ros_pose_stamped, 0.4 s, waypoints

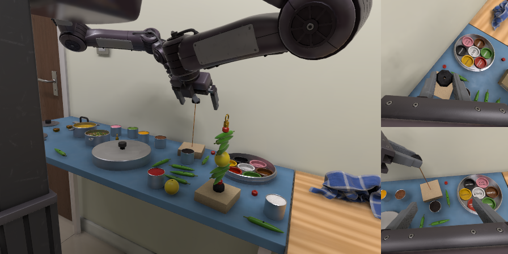R 384 -107 1065, 68 12 -72, 17 -98 0, 110. L 511 -6 1054, 41 -46 -79, -75 -67 0, 31. Base. Camera -233 -510 1188, 79 55 -27, 59 -81 7
right_pose: {position: {x: 0.3838, y: -0.1072, z: 1.0654}, orientation: {x: -0.925, y: -0.081, z: -0.370, w: 0.033}}
right_gripper: {position: 0.1100}
left_pose: {position: {x: 0.5109, y: -0.0059, z: 1.0544}, orientation: {x: 0.863, y: -0.387, z: 0.297, w: 0.131}}
left_gripper: {position: 0.0307}
base: {forward: 0.0000, left: 0.0000, turn_left: 0.000}

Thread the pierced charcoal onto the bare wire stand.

right_pose: {position: {x: 0.3837, y: -0.1072, z: 1.0655}, orientation: {x: -0.925, y: -0.081, z: -0.370, w: 0.033}}
left_pose: {position: {x: 0.5112, y: -0.0059, z: 0.9726}, orientation: {x: 0.863, y: -0.387, z: 0.298, w: 0.131}}
left_gripper: {position: 0.0253}
base: {forward: 0.0001, left: 0.0000, turn_left: 0.000}
